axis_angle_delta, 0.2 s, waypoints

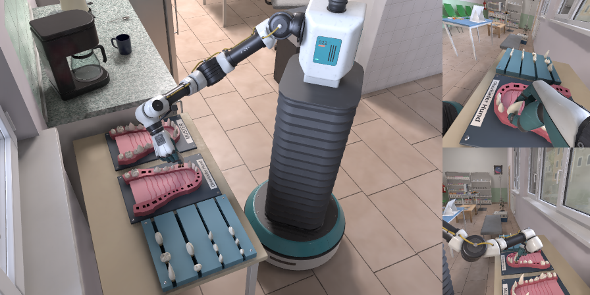R 423 -464 49, -21 38 -90, 86 52 1, 5, tips 15 33 124, 15 61 125, 7 45 63, -11 43 56, -22 42 51. Base. Camera 1384 38 1145, -68 -23 -69, -32 95 0

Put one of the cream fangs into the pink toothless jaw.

position: 0.0 -0.1 -0.1; rotation: 0.72 0.26 -0.65 0.8; gripper: 0.0; thumb: 0.0 0.8 -0.3; index: 0.1 -0.7 -0.3; ring: 0.0 -0.1 0.0; little: 0.0 0.0 0.0
base: 0.0 0.0 0.0
